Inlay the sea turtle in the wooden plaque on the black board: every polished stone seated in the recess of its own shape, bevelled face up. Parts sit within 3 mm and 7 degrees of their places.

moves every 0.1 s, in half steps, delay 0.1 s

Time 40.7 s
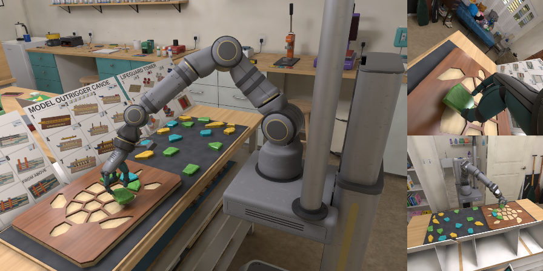C526 R433629426501600501431501428013t513519604i514554604m506537553e516544469

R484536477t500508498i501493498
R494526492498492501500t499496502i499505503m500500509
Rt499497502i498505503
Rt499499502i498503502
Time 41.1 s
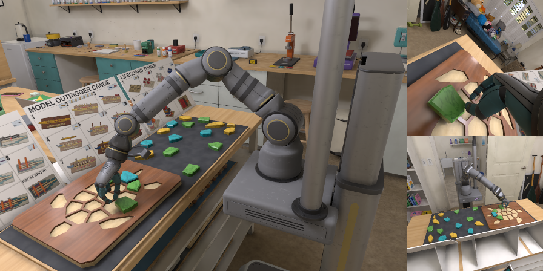C526 R430634422500600501439500421005t513525603i514550604m506537557e509551469

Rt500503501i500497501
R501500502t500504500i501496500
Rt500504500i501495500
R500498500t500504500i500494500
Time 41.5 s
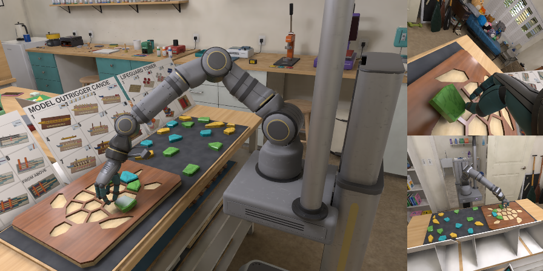C526 R430634422500600500439500421002t512528604i514549606m506537562e509552470

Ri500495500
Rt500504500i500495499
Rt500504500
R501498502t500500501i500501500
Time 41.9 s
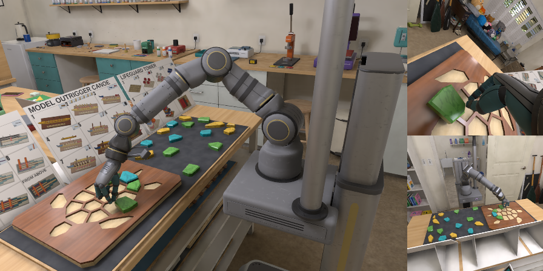C526 R430634422500600500439500421000t513532604i514543605m506537562e509552470

R501482502502500496500t500494500i499510500
R504464502504500492500t500488500i499515500
R514460501504504489500t500484500i499518500
R528470500504508486500t500482500i499518500
